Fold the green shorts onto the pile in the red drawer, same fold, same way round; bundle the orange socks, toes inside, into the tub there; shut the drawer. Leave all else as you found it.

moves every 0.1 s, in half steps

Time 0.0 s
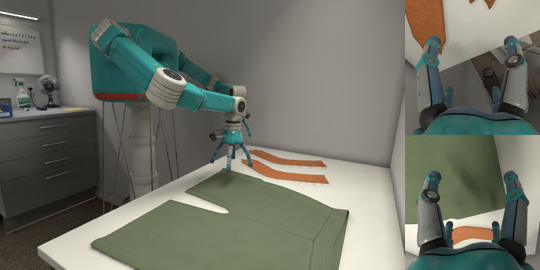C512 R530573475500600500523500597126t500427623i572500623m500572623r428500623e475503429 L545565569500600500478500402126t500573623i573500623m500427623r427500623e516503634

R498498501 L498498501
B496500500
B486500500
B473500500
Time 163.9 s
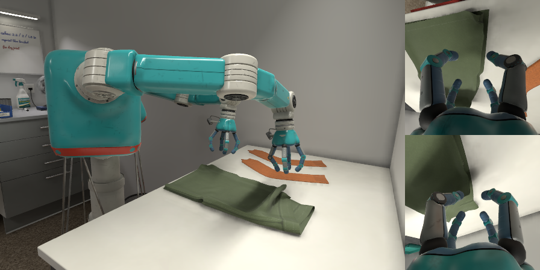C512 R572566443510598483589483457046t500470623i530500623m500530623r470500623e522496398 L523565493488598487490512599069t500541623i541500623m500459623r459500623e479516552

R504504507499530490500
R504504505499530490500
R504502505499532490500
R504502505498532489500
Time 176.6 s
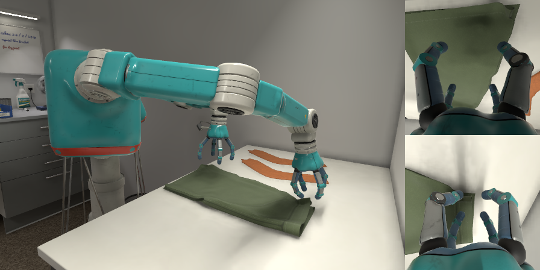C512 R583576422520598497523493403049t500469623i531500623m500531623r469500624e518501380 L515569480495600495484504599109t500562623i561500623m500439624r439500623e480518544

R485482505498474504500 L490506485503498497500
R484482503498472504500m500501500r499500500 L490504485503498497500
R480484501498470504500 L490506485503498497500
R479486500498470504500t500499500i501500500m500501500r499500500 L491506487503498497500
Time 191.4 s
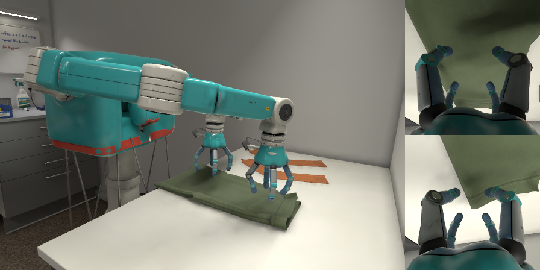C512 R547568404500600500600500491060t500463623i536500624m500537623r463500624e481502376 L513571455500600500495500600090t500552623i552500623m500448623r448500623e538525522

R499496527500494500500 B504492493
R501496523 L497498505500498500500 B503491495
R502496514500496500500
R501496507 L498498504500498500500
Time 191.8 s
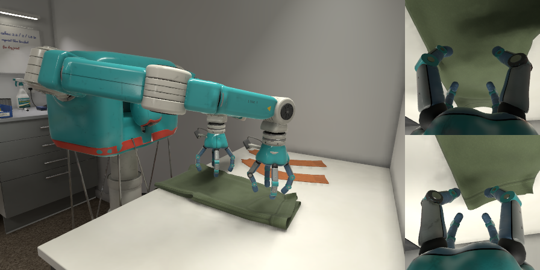C512 R549568406499600500600501493060t500463623i536500624m500537623r463500624e483502378 L514571454500600500496500600090t500552623i552500623m500448623r448500623e541525520

R500496506 L498496504
L500496503500498500500
R501498502
L498498501
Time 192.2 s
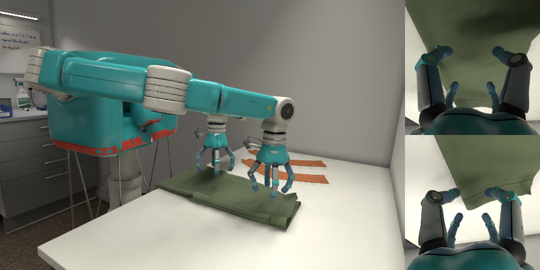C512 R549568407499600500600501494060t500463623i536500624m500537623r463500624e483502379 L514571454500600500495500600090t500552623i552500623m500448623r448500623e541525520

hold
hold
hold
R499498498500498500500t500501500r501500500 L509496498t500499500i499500500r501500500 B500500500
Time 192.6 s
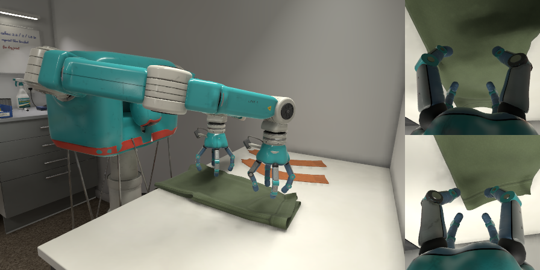C512 R549568407499600500600501494060t500463623i536500624m500537623r463500624e483502379 L514571454500600500495500600090t500552623i552500623m500448623r448500623e541525521

L521492497500498500500t500496500i496500500m500504500r504500500
R499500496500496500500 L539490493500496500500t500492500i489500500m500511500r511500500
R499500496500492500500i499500500m500499500 L555488490500494500500t500497500i497500500m500503500r503500500
R499498493500490500500 L568488487499494498500t500498500i496500500m500503500r503500500
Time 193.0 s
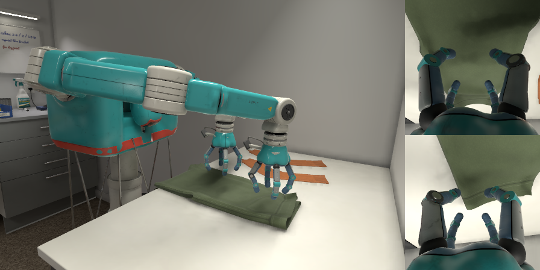C512 R549568406499600500600501497059t500464623i536500624m500537623r464500624e483503379 L522570452500600500492500600078t500547623i545500623m500455623r455500623e542523521

R501500492500490500500 L574488482499494498500i496500500m500504500r503500500
R501500492500490500500 L573490477500492500500t500498500r504500500
R501500492500490500500 L570492474500492500500t500496500i495500500m500505500r505500500
R501500492500490500500 L566494470500494500500t500495500i496500500m500504500r505500500
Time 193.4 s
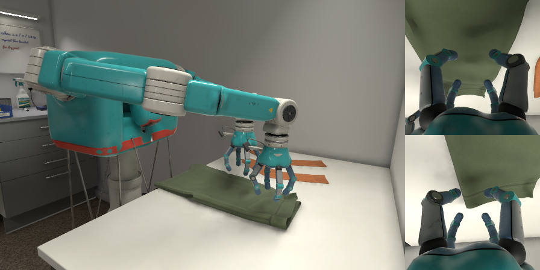C512 R550569404499600500600501505058t500464623i536500624m500536623r464500624e483503378 L538568448499600500486500599074t500545623i542500623m500458623r458500623e543519519

R499500493499490498500 L565496465499494498500t500495500i496500500m500505500r505500500
R499500493499490498500 L564498461499494498500t500495500
R501500492500490500500t500501500m500499500r501500500 L562500462t500495500i496500500m500504500r503500500
R501502492500490500500 L563502459502496499500t500498499m500503499r503500499
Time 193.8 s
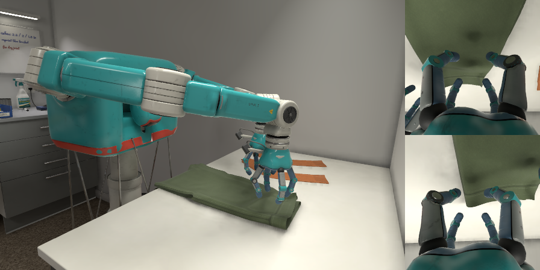C512 R550570402500600500599500513058t500464623i536500624m500536623r464500624e483504378 L553568439499600500483500599063t500539623i538500623m500462623r462500623e542517511

R499502493500490500500 L563504459500496497500t500492498i487500497m500513497r513500497
R499500493500492500500 L557506462499496498500t500497500i498500500m500502500r502500500
R499498493500492500500 L552506466500496500500t500494499i492500498m500508498r508500498
R499498496500494500500 L539504475t500500501i504500501m500496501r496500501
